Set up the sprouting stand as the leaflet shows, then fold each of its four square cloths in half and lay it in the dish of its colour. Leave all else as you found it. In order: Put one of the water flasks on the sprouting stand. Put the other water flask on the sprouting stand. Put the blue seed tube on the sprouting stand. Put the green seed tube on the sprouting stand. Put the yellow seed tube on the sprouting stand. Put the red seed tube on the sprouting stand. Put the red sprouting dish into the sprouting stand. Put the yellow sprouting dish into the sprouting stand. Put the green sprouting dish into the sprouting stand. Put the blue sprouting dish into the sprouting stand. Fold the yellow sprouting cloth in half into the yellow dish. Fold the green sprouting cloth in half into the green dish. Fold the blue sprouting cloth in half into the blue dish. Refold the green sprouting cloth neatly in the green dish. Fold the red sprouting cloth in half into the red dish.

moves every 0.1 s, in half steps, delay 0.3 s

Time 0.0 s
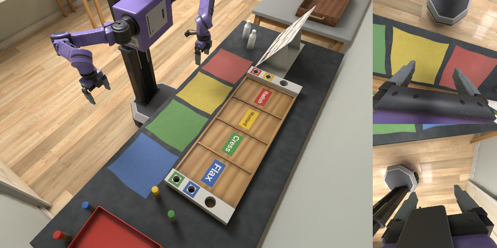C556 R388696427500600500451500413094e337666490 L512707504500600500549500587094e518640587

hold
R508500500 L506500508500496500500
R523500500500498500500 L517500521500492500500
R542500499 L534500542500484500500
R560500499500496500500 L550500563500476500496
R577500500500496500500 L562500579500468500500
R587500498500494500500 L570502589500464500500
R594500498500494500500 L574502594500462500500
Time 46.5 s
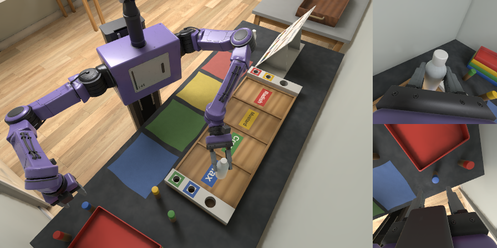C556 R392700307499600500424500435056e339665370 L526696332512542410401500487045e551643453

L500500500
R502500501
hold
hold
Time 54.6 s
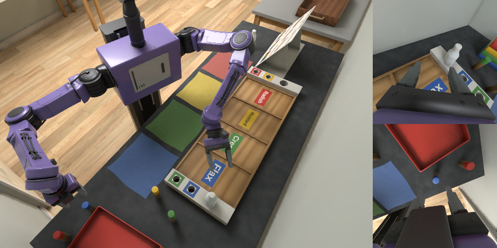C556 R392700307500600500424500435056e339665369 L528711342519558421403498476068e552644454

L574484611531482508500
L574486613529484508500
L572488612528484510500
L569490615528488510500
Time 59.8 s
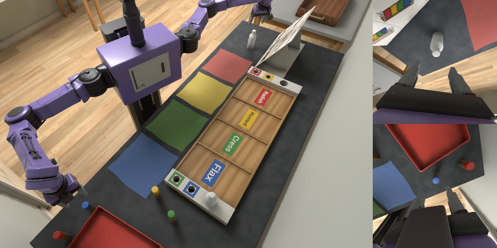C556 R392700307500600500424500435056e339664369 L599701583494594533402500483071e520663557

L500522500
L500538500
L501550498500498500497
L501560498
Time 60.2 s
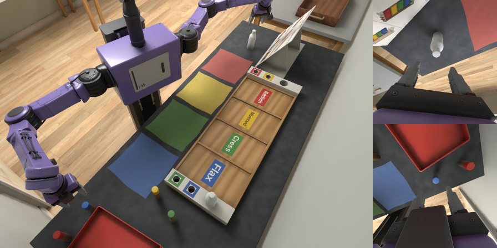C556 R392700307500600500424500435056e339664369 L599702582494594533401500483071e520663557

L501566498
L500568500
L500568500
L500568500
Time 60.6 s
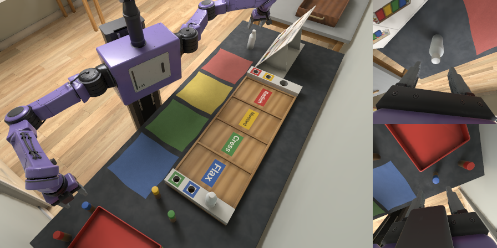C556 R392700307500600500424500435056e339664369 L599710582494594533402500482068e519667557

L501568498
L501562498500500500497
L501556498
L500542500
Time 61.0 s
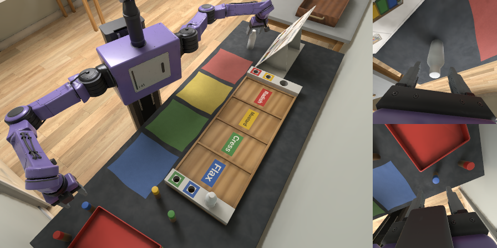C556 R392700307500600500424500435056e339664369 L599721582494594533402500482068e519672557

L500530500
L500518500
L500508500
hold
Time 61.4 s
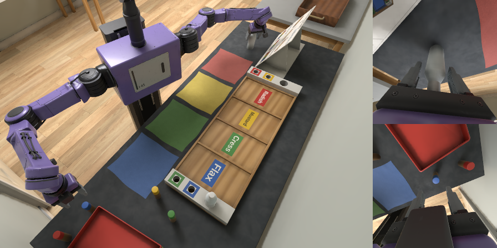C556 R392700307500600500424500435056e339664369 L599730582494594533402500482065e519676557

hold
L500500500500500500460
L500500500500500500460
L500500500500500500460
L500500500500500500490
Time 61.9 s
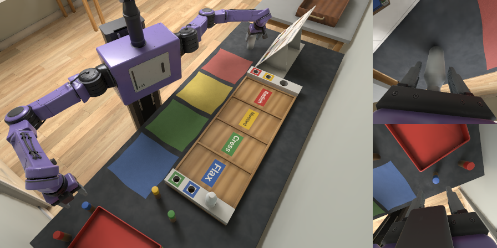C556 R392700307500600500424500435056e339664369 L599732582494594533402500482065e519677557

L500500500500500500490
L500500500500500500490
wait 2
L498486499
L497470497
L497448495
L494432490e497476505
